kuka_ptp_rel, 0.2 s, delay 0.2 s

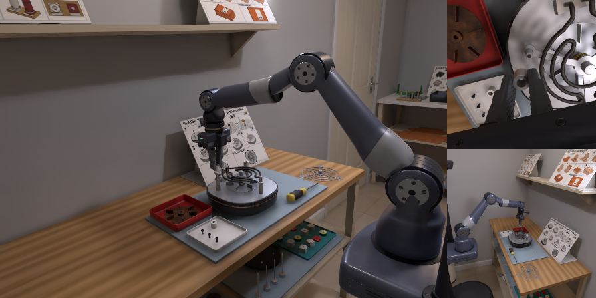R joints -9 50 50 0 79 10, 640 98 177, 1 0 -100, -1 -100 0, 19. Torso joints 539. Base. Camera -108 803 571, 67 -67 -31, -72 -69 -5

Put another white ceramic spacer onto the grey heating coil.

PTP_REL {A1 0.27, A2 0.40, A3 -1.08, A4 0.00, A5 0.67, A6 -0.27}
GRIP(0.0)
